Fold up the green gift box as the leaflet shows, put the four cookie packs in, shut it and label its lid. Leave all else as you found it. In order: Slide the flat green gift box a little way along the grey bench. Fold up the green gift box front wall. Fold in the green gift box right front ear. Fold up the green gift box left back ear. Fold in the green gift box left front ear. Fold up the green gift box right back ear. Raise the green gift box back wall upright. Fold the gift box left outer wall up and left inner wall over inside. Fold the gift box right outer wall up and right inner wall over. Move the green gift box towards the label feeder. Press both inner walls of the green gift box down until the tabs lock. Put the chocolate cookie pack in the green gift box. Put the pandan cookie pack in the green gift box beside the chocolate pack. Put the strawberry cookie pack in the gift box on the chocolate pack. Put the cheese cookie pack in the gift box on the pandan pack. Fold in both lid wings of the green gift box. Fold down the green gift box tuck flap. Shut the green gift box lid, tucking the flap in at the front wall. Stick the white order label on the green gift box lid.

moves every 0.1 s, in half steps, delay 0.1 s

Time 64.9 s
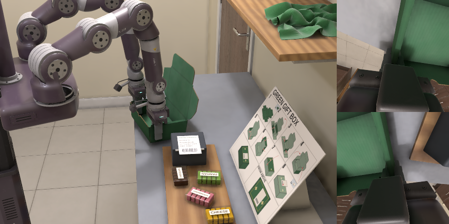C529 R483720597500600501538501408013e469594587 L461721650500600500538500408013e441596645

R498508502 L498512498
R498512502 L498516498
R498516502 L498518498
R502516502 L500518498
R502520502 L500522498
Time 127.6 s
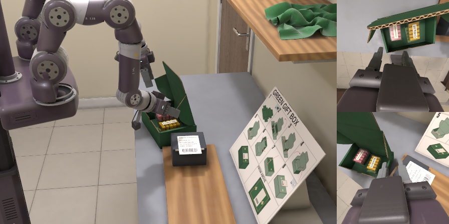C529 R499684584563557553570489429030e460582552 L476677641526597505484510402051e421564633

L529504584518534503497
L525508554510516503500
L511502521504506500497
L500498506
L496498502502500500497
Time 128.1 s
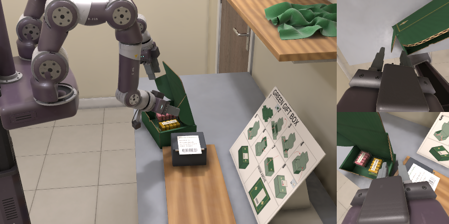C529 R499685585563556553569489429030e460583554 L481678653525596509468517407045e424567639

hold
L500498500500500500497
L500498500
L498500500500500500497
R500500502500500498497 L498502500500500500492
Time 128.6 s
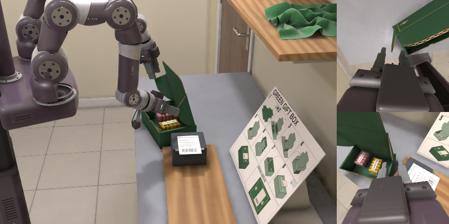C529 R499685585563556553569489429030e460583554 L481678653525596509468517407036e424567639

R511510513500500498497 L502516502
R525522523 L508532504500498498497
R532526528 L512542505
R532524528502500500489 L514540505500500500488
R519516517 L508526502500500500500
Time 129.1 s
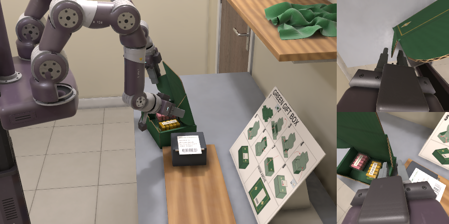C529 R506690591564555554569489429016e463589558 L483687654525596509468517407016e429574640

R506506506500500500484 L500510500500500498484
L496500498500500498500
R498496500
hold
R500498502500504502500 L500498498498494500500
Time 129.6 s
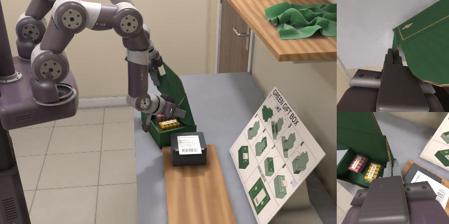C529 R507691592564555554570489429006e464590559 L484688654525596509469517407006e430575640

R498496508502520506500 L501498486490470501500
R493494516505538510500 L502496474484442503500
R491494520507546512500 L502496468482430501500
R491494520509546511500 L504496466482430499500
R493494520510544507500 L506498466482430499500
